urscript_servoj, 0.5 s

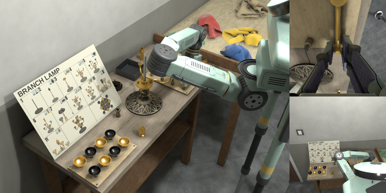R joints -14 108 89 126 75 95 0, 491 -237 41, 10 24 -96, -93 36 0, 15. Torso joints 610. Base. Camera 405 1016 981, 17 -75 -64, -97 -24 2
servoj([-0.2388, 1.8923, 1.5575, 2.2053, 1.3007, 1.6584, -0.0034])
rq_move(223)
set_torso([0.610])
set_base([0.000, 0.000, 0.0000])

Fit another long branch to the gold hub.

servoj([-0.3356, 2.0014, 1.3796, 2.1215, 1.1363, 1.7415, -0.0590])
rq_move(242)
set_base([0.000, 0.000, 0.0001])
